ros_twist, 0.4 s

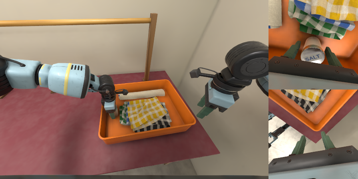R 393 -267 1009, 0 1 -100, 87 -49 -1, 50. L 489 127 843, -1 0 -100, -99 -13 1, 78. Base. Head 0 45. Camera 194 0 1317, 71 0 -70, 0 -100 0

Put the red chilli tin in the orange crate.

right_twist: {linear: {x: 0.000, y: 0.000, z: 0.000}, angular: {x: 0.00, y: 0.00, z: 0.00}}
right_gripper: {position: 0.050}
left_twist: {linear: {x: 0.000, y: 0.003, z: 0.097}, angular: {x: 0.00, y: 0.00, z: -0.04}}
left_gripper: {position: 0.081}
cmd_vel: {linear: {x: 0.000, y: 0.000}, angular: {z: 0.000}}
head: {pan: 0.00, tilt: 0.00}
